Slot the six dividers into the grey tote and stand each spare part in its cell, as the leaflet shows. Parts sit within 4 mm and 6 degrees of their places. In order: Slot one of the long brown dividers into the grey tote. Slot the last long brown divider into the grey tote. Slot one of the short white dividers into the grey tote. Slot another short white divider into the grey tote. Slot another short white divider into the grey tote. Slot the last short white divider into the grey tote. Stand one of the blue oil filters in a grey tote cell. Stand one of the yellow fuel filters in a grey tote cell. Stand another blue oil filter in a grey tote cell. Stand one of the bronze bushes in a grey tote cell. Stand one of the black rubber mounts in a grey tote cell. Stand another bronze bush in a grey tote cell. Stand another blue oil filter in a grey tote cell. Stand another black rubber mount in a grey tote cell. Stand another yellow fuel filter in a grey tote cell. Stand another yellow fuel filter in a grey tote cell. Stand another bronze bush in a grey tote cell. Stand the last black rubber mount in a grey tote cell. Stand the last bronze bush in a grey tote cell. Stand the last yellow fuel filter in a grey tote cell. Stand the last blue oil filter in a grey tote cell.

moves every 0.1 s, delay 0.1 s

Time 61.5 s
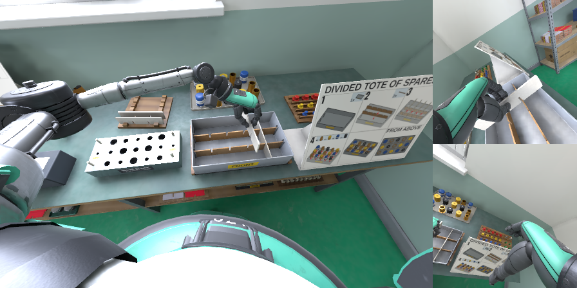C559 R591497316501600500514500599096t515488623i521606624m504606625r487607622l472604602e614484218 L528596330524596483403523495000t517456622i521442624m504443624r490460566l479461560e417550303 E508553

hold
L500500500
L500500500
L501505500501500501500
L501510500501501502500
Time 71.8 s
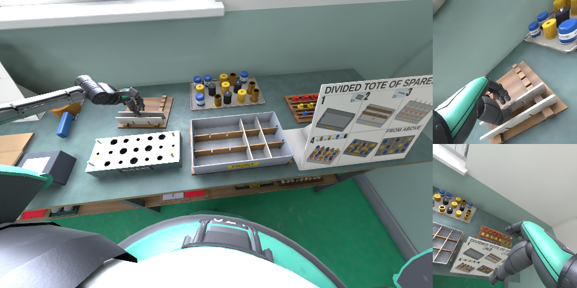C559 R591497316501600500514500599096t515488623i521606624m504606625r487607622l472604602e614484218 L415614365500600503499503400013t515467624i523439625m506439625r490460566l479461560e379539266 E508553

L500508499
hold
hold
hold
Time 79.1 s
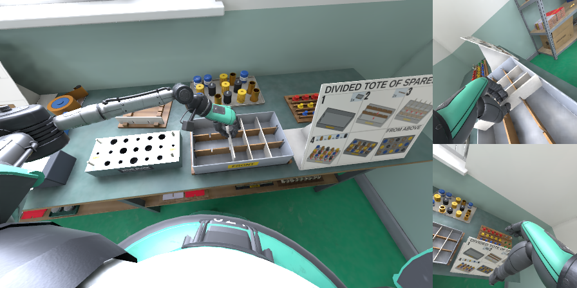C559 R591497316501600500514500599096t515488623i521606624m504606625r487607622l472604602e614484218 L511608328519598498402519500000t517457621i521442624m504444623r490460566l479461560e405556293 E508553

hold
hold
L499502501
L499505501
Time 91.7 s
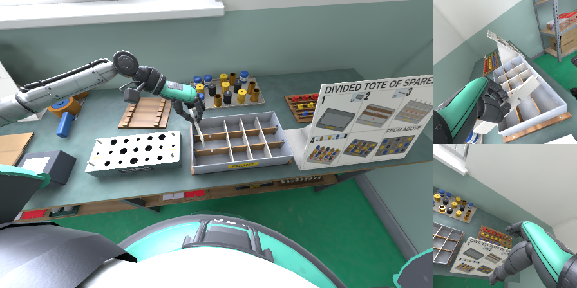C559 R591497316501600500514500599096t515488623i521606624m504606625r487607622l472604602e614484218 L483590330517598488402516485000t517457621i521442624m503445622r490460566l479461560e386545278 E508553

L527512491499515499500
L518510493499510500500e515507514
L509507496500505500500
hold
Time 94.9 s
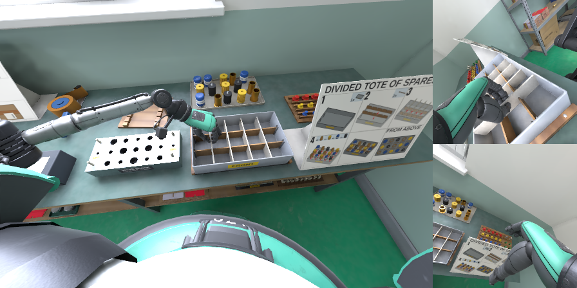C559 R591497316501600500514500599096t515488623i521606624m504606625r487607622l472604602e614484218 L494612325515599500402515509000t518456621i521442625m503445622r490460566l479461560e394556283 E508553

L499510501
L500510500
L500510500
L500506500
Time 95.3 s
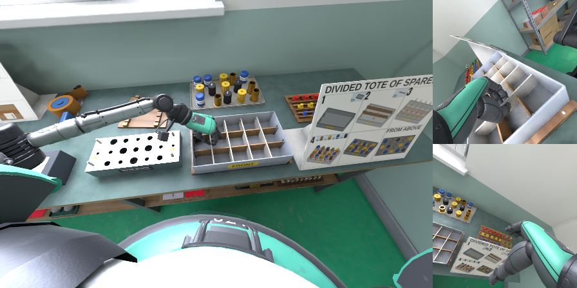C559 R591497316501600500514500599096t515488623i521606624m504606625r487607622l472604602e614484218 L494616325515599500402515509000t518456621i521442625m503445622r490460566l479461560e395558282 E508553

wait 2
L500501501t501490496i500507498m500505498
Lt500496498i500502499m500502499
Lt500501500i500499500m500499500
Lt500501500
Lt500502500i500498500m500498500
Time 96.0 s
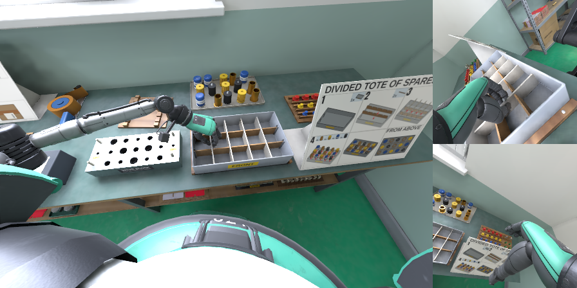C559 R591497316501600500514500599096t515488623i521606624m504606625r487607622l472604602e614484218 L494617325516599500402515509000t518457621i522441625m503445622r490460566l479461560e395558282 E508553

Lt500502500m500498500
Li499498500m500498500
Lt499503500i500499500
Lt498507502i501499500m501498502
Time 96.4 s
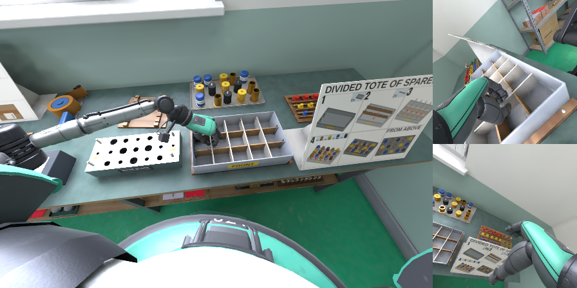C559 R591497316501600500514500599096t515488623i521606624m504606625r487607622l472604602e614484218 L494617325515599500402515508004t518459621i521439625m503442622r490460566l479461560e395558282 E508553

Lt498508502i502499500m502496502
Lt498507502m502496502
Lt498505502i501499501
Lm501498501
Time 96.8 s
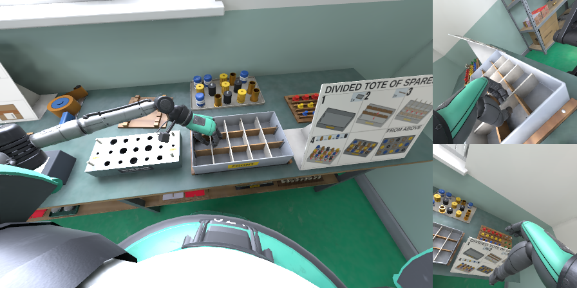C559 R591497316501600500514500599096t515488623i521606624m504606625r487607622l472604602e614484218 L494617325515599500402515508014t516467623i523437625m505438624r490460566l479461560e395559282 E508553

L500498500
L500489500
L500477500e496489502
L500462500e494484503
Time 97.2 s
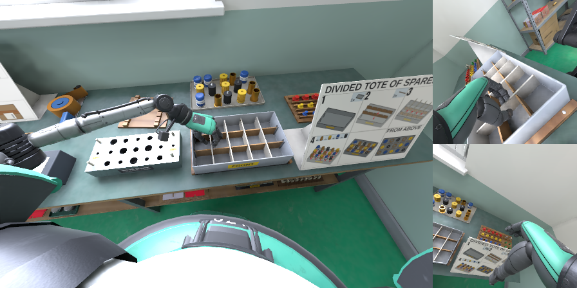C559 R591497316501600500514500599096t515488623i521606624m504606625r487607622l472604602e614484218 L494615325515599500402515508018t515470625i523437626m506437625r490460566l479461560e395558282 E508553

L500452499e495482504
L500446499e495482504
L500445500
L500445500
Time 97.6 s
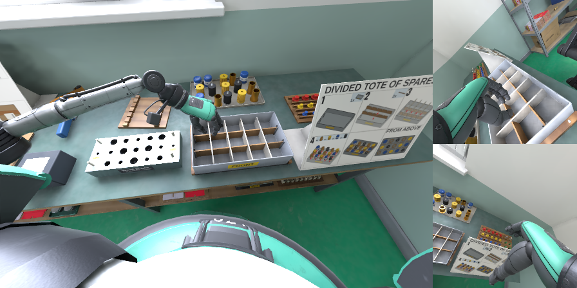C559 R591497316501600500514500599096t515488623i521606624m504606625r487607622l472604602e614484218 L494598325516599501402515509018t515470625i523437626m506437625r490460566l479461560e393551284 E508553

L500445500
L500445500
L500445500
L501445500e504483510
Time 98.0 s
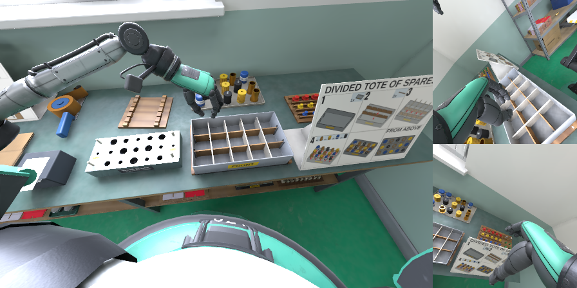C559 R591497316501600500514500599096t515488623i521606624m504606625r487607622l472604602e614484218 L494573325516599500402516509018t515470625i523437626m506437625r490460566l479461560e392545286 E508553

L500445500e506481511
L500446500e508481512
L500449500
L500459500
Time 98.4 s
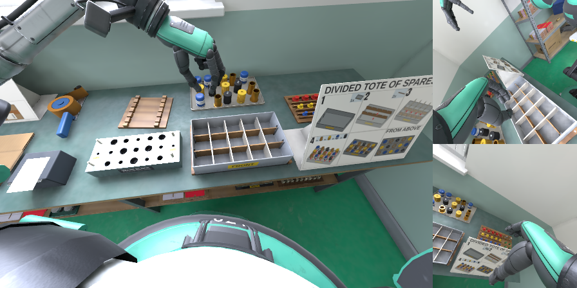C559 R591497316501600500514500599096t515488623i521606624m504606625r487607622l472604602e614484218 L494551325516599500402516509018t515470625i523437626m506437625r490460566l479461560e395538290 E508553

L500470501
L500484500
hold
hold
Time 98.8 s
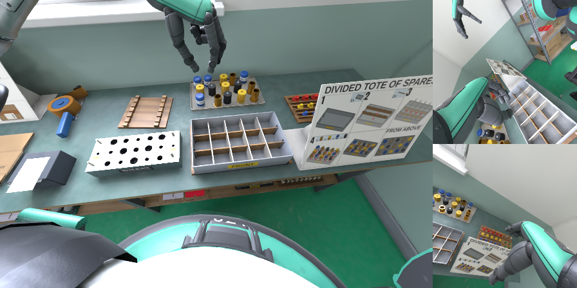C559 R591497316501600500514500599096t515488623i521606624m504606625r487607622l472604602e614484218 L494540325516599500402515509018t515470625i523437626m506437625r490460566l479461560e397534293 E508553

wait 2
Li500499500
Lt500505501i500493501m500503498
Lt500517502i499480502m499514486
Lt500531501i496468501m499520468
Lt500535498i496468498m500514460
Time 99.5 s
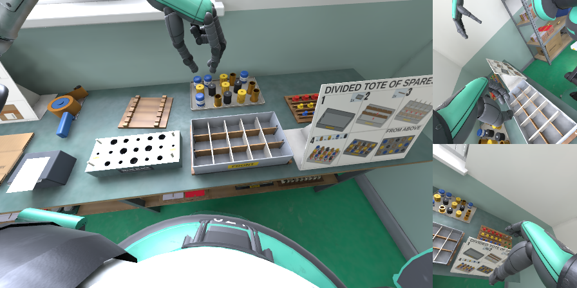C559 R591497316501600500514500599096t515488623i521606624m504606625r487607622l472604602e614484218 L494540325516599500402515509025t515476626i523429627m505442621r490460566l479461560e397534293 E508553

Lt500526496i494478496m501506466
Li495490497m501500482
Lm501500492
hold
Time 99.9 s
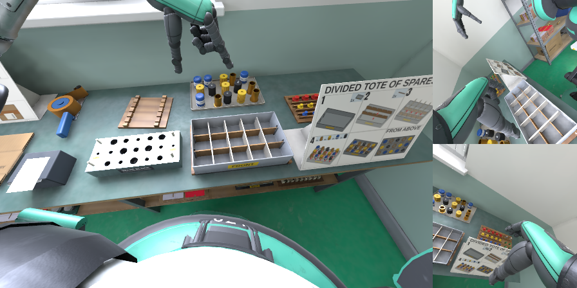C559 R591497316501600500514500599096t515488623i521606624m504606625r487607622l472604602e614484218 L494540325516599500402516509069t515510624i517396624m506457577r490460566l479461560e397534293 E508553

hold
Li500499500
B500499498
B503492493
B507479484
B512465473
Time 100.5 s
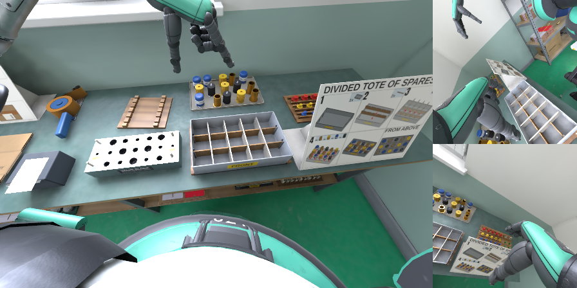C559 R591497316501600500514500599096t515488623i521606624m504606625r487607622l472604602e615484218 L494540325516599500402516509071t515512623i515395624m506456574r490460566l479461560e398534294 E508553

B515453463
B517445457
B518440454
B518440453
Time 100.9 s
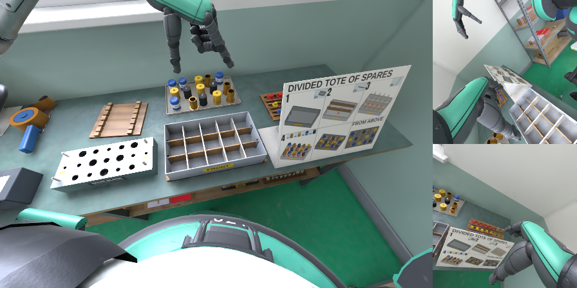C559 R591497316501600500514500599096t515488623i521606624m504606625r487607622l472604602e614484218 L494540325516599500402516509071t515512623i515396624m506456574r490460566l479461560e398534293 E508553

B517444456
B514453463
B511464472
B507478482
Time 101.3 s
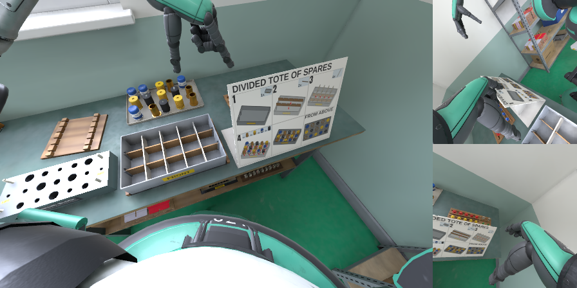C559 R591498316501600500514500599096t515488623i521606624m504606625r487607622l472604602e613484218 L493540325515599500402515509071t515512623i515396624m506456574r490460566l479461560e396534293 E508553

B505489491
B507490490
B514480482
B522467470
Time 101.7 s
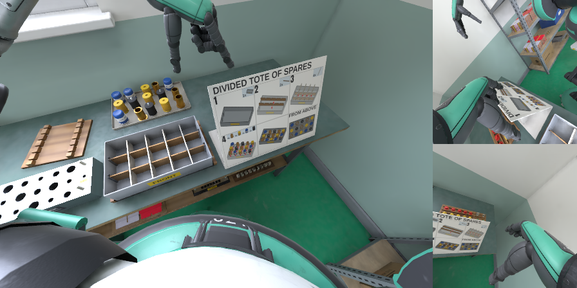C558 R591497316501600500514499599096t515488623i521606624m504606625r487607622l472604602e615484219 L494540325516599500402516509071t515512623i515396624m506456574r490460566l479461560e398534294 E508553

B528457462
B532450455
B533447453
B533448453
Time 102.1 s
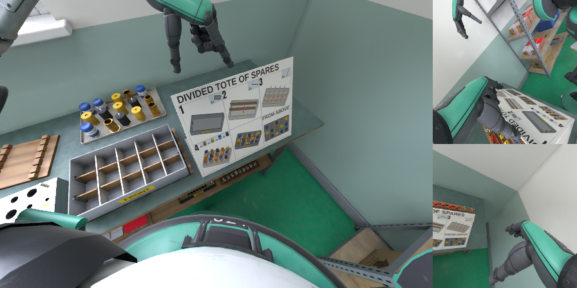C559 R591498316501600500514500599096t515488623i521606624m504606625r487607622l472604602e613484218 L494540325516599500402516509071t515512623i515396624m506456574r490460566l479461560e397534293 E508553

B530453457
B525461463
B519471473
B512483485
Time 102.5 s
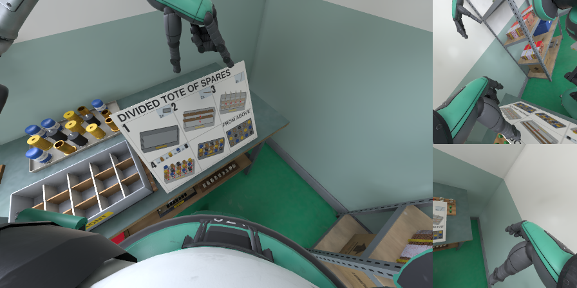C559 R591497316501600500514500599096t515488623i521606624m504606625r487607622l472604602e613484218 L493540325515599500402515509071t515512623i515396624m506456574r490460566l479461560e397534293 E508553

hold
hold
hold
hold
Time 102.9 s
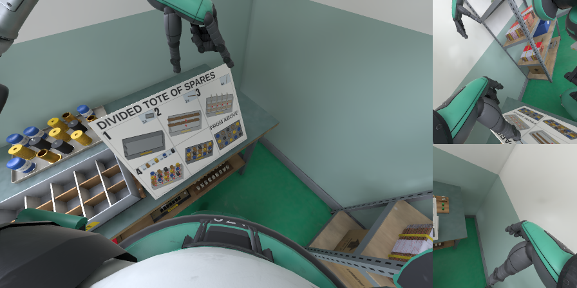C559 R591497316501600500514500599096t515488623i521606624m504606625r487607622l472604602e614484218 L494540325515599500402515509071t515512623i515396624m506456574r490460566l479461560e397534293 E508553

hold
hold
hold
hold
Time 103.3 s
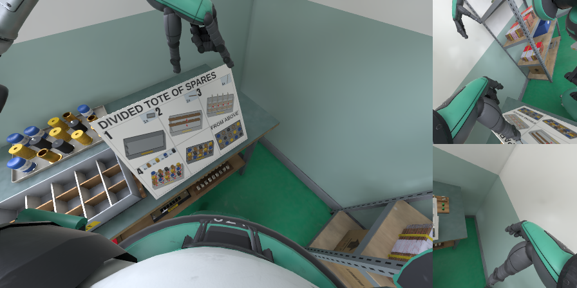C559 R591497316501600500514500599096t515488623i521606624m504606625r487607622l472604602e613484218 L494540325515599500402515509071t515512623i515396624m506456574r490460566l479461560e397534293 E508553

hold
hold
hold
E504500
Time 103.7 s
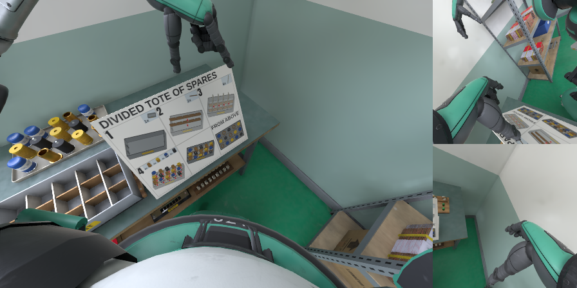C559 R591497316501600500514500599096t515488623i521606624m504606625r487607622l472604602e614484218 L494540325516599500402516509071t515512623i515396624m506456574r490460566l479461560e398534294 E508553

E523498
E553496
E588493
E619491
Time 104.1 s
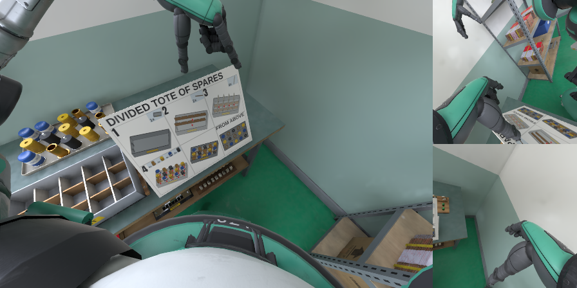C558 R596497309501600500521500598096t515488623i521606624m504606625r487607622l472604602e613484210 L500540325515599499402515516071t515512623i515396624m506456574r490460566l479461560e402534301 E512553

E640489
E649488
E644489
E626490
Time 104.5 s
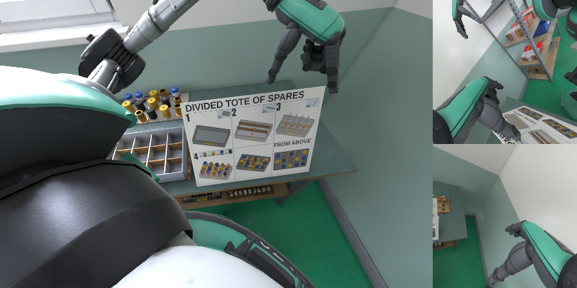C555 R623498250501600500567500575096t515488623i521606624m504606625r487607622l472604602e587485156 L547541312513599491423515562071t515512623i515396624m506456574r490460566l479461560e450535340 E542551

E596493
E559495
hold
hold
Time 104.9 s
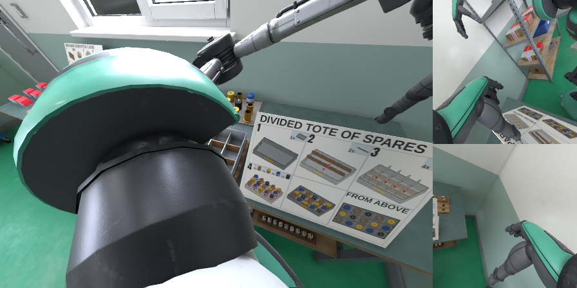C551 R619500194501600499593500537096t515488623i521606624m504606625r487607622l472604602e545486125 L579543283508599486459516590071t515512623i515396624m506456574r490460566l479461560e503536351 E569549

hold
hold
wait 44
L499500502500499500500t500498501i500501500
L496503510500496500500t500489501i499506501
